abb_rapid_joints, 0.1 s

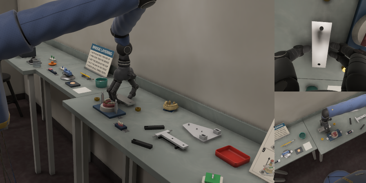R joints 113 18 -122 105 -61 14 -11, 736 -28 834, 1 0 -100, -100 -8 -1, 57, tips 0 -40 166, 15 39 168, -15 39 167. Torso joints 587. Camera -23 -1301 1413, 52 78 -34, 84 -54 4
MoveAbsJ [112.7,18.5,-122.4,104.9,-60.9,14.0,-10.7], vmax, fine, tool0;
g_MoveTo 56.6;
Set_thumb [0.0,-40.3,166.0];
Set_index [15.2,38.7,167.6];
Set_middle [-15.2,38.8,167.2];
Set_torso [587.4];

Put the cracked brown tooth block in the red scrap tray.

MoveAbsJ [112.9,18.5,-122.3,104.9,-61.0,14.1,-10.7], vmax, fine, tool0;
g_MoveTo 57.3;
Set_thumb [0.0,-40.7,165.7];
Set_index [15.2,38.9,167.7];
Set_middle [-15.2,38.8,167.1];
